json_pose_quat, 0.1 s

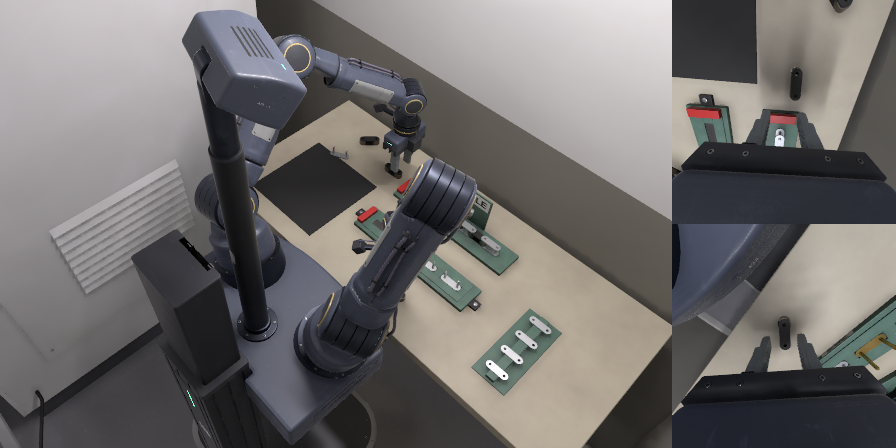R 270 -126 52, 0 -1 -100, 68 73 -1, 38. L 550 122 80, 0 0 -100, 100 1 0, 38. Base. Camera -344 -578 1225, 43 45 -78, 74 -67 1
{"right": {"position": [0.270, -0.126, 0.052], "rotation": [0.001, 0.368, 0.930, -0.004], "gripper": 0.038}, "left": {"position": [0.550, 0.122, 0.080], "rotation": [0.001, -0.705, -0.710, 0.001], "gripper": 0.038}, "base": [0.000, 0.000, 0.000]}

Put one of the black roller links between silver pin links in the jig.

{"right": {"position": [0.270, -0.125, 0.047], "rotation": [0.000, 0.369, 0.930, -0.001]}, "left": {"position": [0.566, 0.159, 0.064], "rotation": [0.001, -0.704, -0.710, -0.001]}}
